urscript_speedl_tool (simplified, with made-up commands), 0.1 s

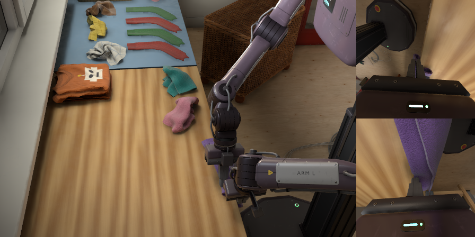R 162 938 802, 2 94 -35, 99 3 14, 0. L 212 939 739, 7 94 33, -98 12 -13, 2. Base. Camera 1717, 2 65 76, 100 -3 0

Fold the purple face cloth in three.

right: speedl(in_tool([0.000, 0.000, 0.000, 0.00, 0.00, 0.00]), a=5)
right: rq_move(255)
left: speedl(in_tool([0.000, 0.000, 0.000, 0.00, 0.00, 0.00]), a=5)
left: rq_move(255)
set_base([0.000, 0.000, 0.00])
